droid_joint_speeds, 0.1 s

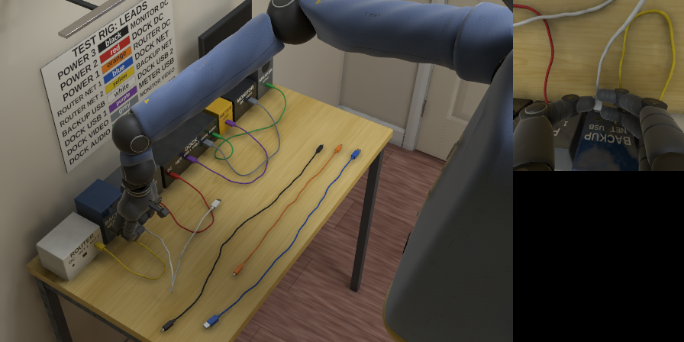R joints 78 12 -112 71 -62 -19 62, 876 -13 48, 23 -10 -97, 3 100 -9, 4, tips 0 -17 160, 15 6 160, -15 14 161. Torso joints 923. Base. Camera -13 810 1370, 39 -61 -69, -84 -55 0

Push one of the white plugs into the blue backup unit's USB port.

[0.00, 0.00, 0.00, -0.01, 0.01, -0.02, 0.01, 1.00, 0.000, 0.000, 0.000, 0.000, 0.000, 0.000, 0.000, 0.000, 0.000, -0.001, 0.000, 0.000, 0.00]
